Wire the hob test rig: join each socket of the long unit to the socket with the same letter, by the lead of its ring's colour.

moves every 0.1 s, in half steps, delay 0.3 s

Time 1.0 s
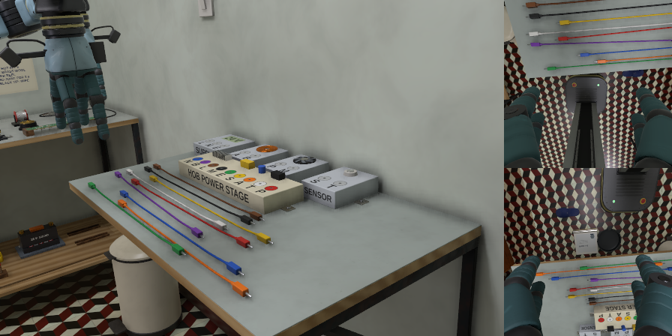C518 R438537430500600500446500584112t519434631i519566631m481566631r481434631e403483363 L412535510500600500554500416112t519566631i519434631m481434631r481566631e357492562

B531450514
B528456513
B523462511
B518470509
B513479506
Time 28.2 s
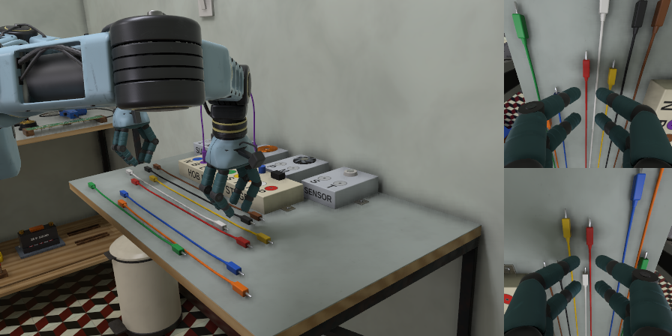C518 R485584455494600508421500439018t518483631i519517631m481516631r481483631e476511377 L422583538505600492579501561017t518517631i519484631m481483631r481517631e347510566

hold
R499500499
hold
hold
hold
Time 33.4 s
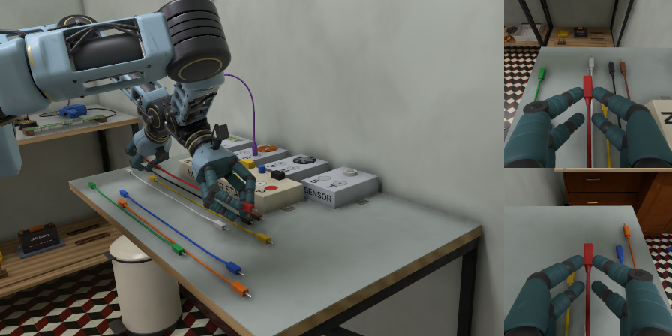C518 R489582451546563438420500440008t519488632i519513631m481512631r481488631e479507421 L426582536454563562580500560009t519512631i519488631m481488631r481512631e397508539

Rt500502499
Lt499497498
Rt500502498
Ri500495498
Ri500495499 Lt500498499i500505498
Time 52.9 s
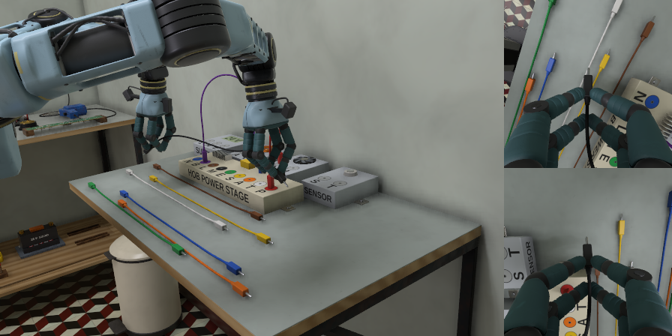C518 R506571475505600493418500443004t518490629i519511630m481505628r481496628e480502407 L437571531493600506545497589005t519509629i519489630m481495628r481505628e372502558

R541486530525508515500 L534488475491462472500
R538486530525508515500 L533488479491462472500
R538486530526510513500 L533490482492464471500
R536488531526510513500 L532490486493464469500
R532490533529512513500 L531490490496464469500
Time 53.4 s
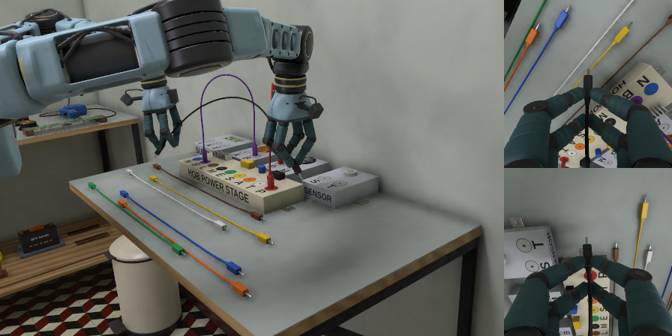C518 R515569482492599511415499447004t518490629i519511630m481505628r481496628e481507410 L446569526513599500518498598005t519509629i519489630m481495628r481505628e370502559

R527492539530516512500 L530492498497464468500
R519496547531520510500 L530496506502466466500
R506502561531526510500 L530500512504468466500
R494508574531532507500 L532506516506470467500i500544462
R485512587531534507500 L535508519507472469500
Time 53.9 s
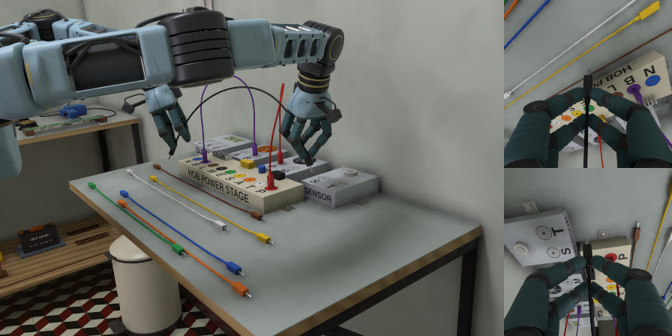C518 R522567490485594530411500455004t518490629i519511630m481505628r481496628e481510414 L453567524533594502494500600005t519509629i519489630m481495628r481505628e369502560

R477516596531536507500 L537512518507474469500e515510495
R474518596530534509500t500528482i500456462 L540514521507476469500
R475518591530530509500 L543516521507478471500
R480518586529522510500 L545516522506482473500e523544496
R484520578527516509500 L550518522505486474500e517554499
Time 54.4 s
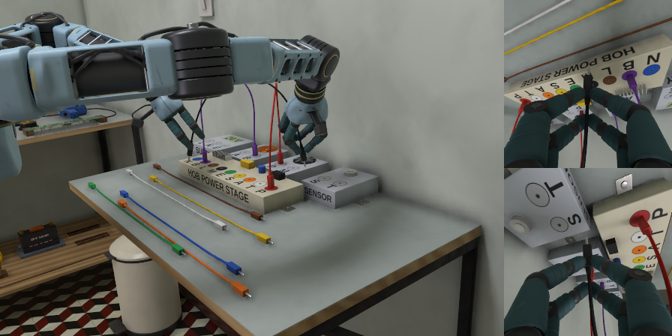C518 R520569507489584553403502476004t518490629i519511630m481505628r481496628e481515416 L461569528552584516473499596005t519509629i519489630m481495628r481505628e369504560

R490518567523512508500 L550518525503490476500e514566499
R492514553519508506500 L545516522502494480500e513562498
R494510533513506504500 L532510516e504550498
R496506516 L516506509501498493500
R496500504
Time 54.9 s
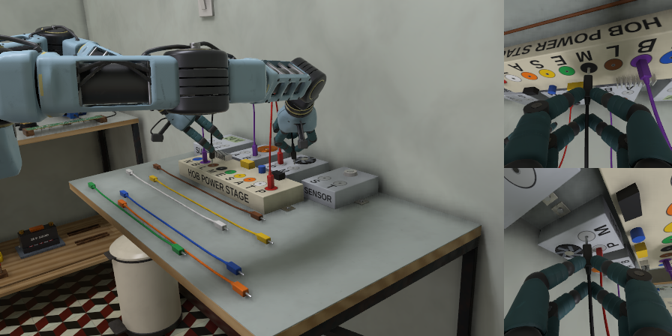C518 R518573526492571570400497491004t518490629i519511630m481505628r481496628e478523425 L473572534565572525462503592005t519509629i519489630m481495628r481505628e373514559

hold
hold
hold
hold
hold
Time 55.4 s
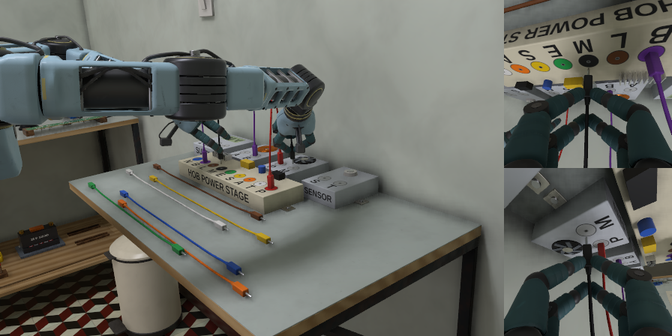C518 R517574528492569572400497492004t518490629i519511630m481505628r481496628e477525426 L475573535567570526461503592005t519509629i519489630m481495628r481505628e374518559

hold
R496496499
Lt500472482i500544461
hold
R497498497
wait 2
R498504496500500503500 L498504496500502500500
R500508494500498506500 L498508496e501514499
R500510494 L500512497e503524497
R498512496 L499512499e499528499
R497512497 L499514499501500499500e499526499
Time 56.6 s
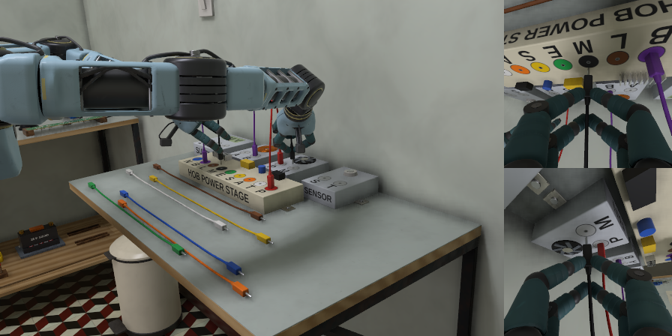C518 R518574528491569572400496492004t518490629i519511630m481505628r481496628e477525427 L475574535567570525461503592005t519510629i519489630m481495628r481505628e374519559

R497512500 L497512500e500526497
Le499518499
Ri500456461 L499504499
R497502497
hold
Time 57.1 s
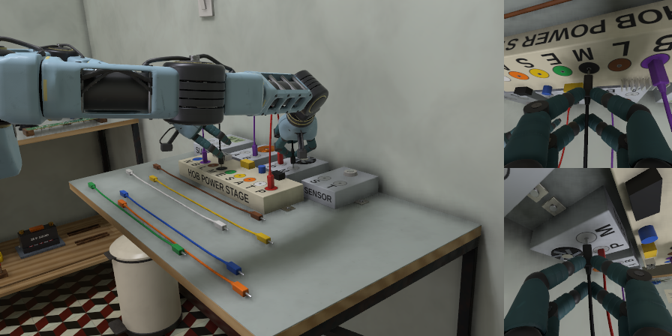C518 R518577527490569572401494491004t518490629i519511630m481505628r481496628e476526428 L475576535567569526462503592005t519510629i519489630m481495628r481505628e373523559

hold
hold
hold
R499500499499502501500 L500502500499500501500
R499502499 L499504501497500503500
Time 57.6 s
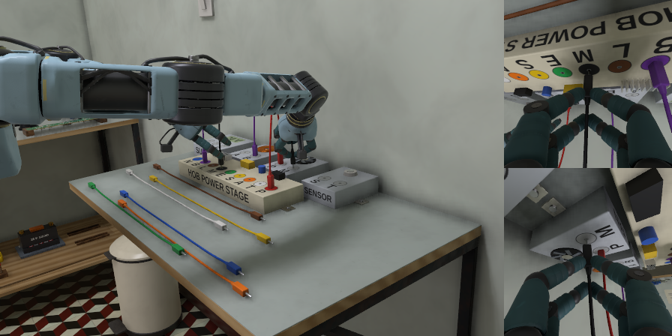C518 R518577527490569572401494491004t518490629i519511630m481505628r481496628e476527428 L475577535567569526462503592005t519510629i519489630m481495628r481505628e373524559

R497506500 L500508503496500504500
R497512500497500500500 L503514503
R499518501 L503520503
R499524501 L503522503
R500524503 L503524503
R500528503 L504526504
